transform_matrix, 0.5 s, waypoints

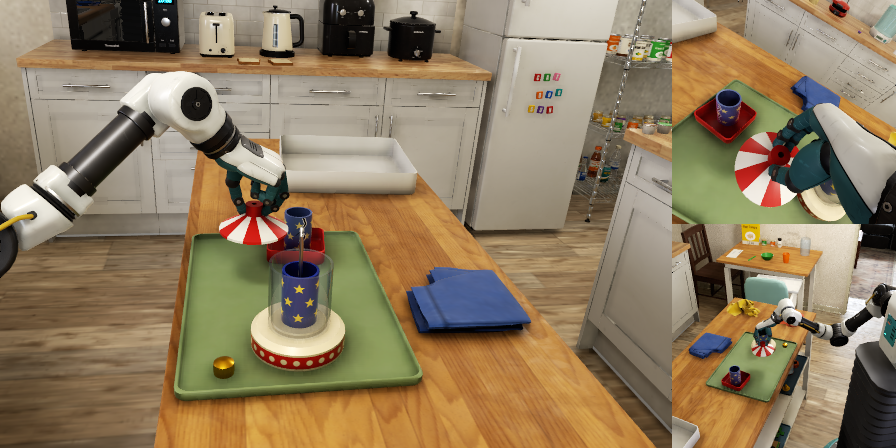R 545 -331 170, 11 24 -97, 92 -40 1, 20, tips 15 25 125, 24 59 126, 6 60 126, -10 41 58, -21 40 52. Base. Camera 83 -1068 535, 59 69 -41, 77 -63 6
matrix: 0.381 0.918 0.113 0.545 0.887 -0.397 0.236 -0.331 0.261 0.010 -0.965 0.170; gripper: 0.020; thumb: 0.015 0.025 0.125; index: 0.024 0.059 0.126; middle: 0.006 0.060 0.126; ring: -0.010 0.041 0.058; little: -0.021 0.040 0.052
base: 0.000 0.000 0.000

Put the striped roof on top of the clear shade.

matrix: 0.404 0.908 0.111 0.534 0.878 -0.419 0.230 -0.408 0.255 0.005 -0.967 0.267; gripper: 0.005; thumb: 0.017 0.042 0.121; index: 0.022 0.051 0.123; middle: 0.006 0.053 0.123; ring: -0.011 0.042 0.056; little: -0.021 0.041 0.051
